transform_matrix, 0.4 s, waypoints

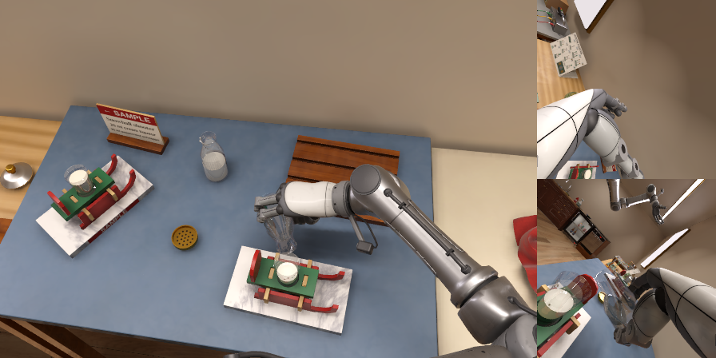R 494 -310 148, 28 41 -87, 12 88 46, 50, tips 13 17 134, 26 83 135, 7 84 135, -11 47 60. L 551 348 654, 58 -80 -17, -72 -60 35, 104, tips 9 10 133, 25 -112 135, 6 -113 135, -11 -113 131. Camera 28 -282 996, 55 -2 -83, -11 -99 -5
right matrix: -0.953 0.124 0.275 0.494 0.234 0.879 0.414 -0.310 -0.190 0.460 -0.868 0.148; gripper: 0.050; thumb: 0.013 0.017 0.134; index: 0.026 0.083 0.135; middle: 0.007 0.084 0.135; ring: -0.011 0.047 0.060
left matrix: 0.381 -0.720 0.580 0.551 0.085 -0.598 -0.797 0.348 0.921 0.353 -0.167 0.654; gripper: 0.104; thumb: 0.009 0.010 0.133; index: 0.025 -0.112 0.135; middle: 0.006 -0.113 0.135; ring: -0.011 -0.113 0.131

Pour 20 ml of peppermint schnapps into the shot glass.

right matrix: -0.949 0.114 0.294 0.493 0.234 0.879 0.414 -0.310 -0.211 0.462 -0.861 0.148; gripper: 0.036; thumb: 0.015 0.041 0.129; index: 0.024 0.070 0.133; middle: 0.006 0.071 0.132; ring: -0.011 0.046 0.060
left matrix: 0.380 -0.720 0.580 0.551 0.085 -0.598 -0.797 0.348 0.921 0.352 -0.166 0.654
